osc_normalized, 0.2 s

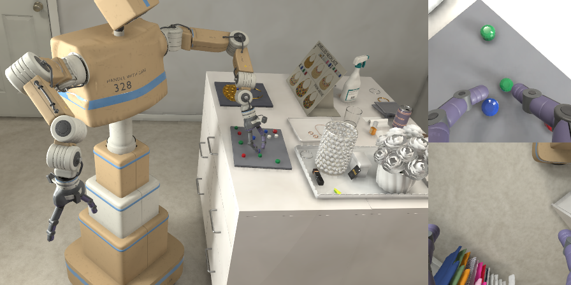R 405 -526 176, 0 0 -100, 0 100 0, 126, tips 0 -74 146, 0 74 147. L 499 357 50, 53 -2 -85, -4 -100 -1, 24, tips 0 21 146, 0 -20 146. Base. Camera 1188 -994 1071, -47 68 -56, 78 62 9

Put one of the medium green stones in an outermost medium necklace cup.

[0.000, -0.002, -0.001, 0.000, 0.000, 0.000, -1.00, 0.000, 0.000, 0.000, 0.000, 0.000, 0.000, 0.039, -0.045, -0.013, -0.004, -0.015, -0.022, 0.62, 0.000, 0.000, 0.000, 0.000, 0.000, 0.000, 0.000, 0.000, 0.000]
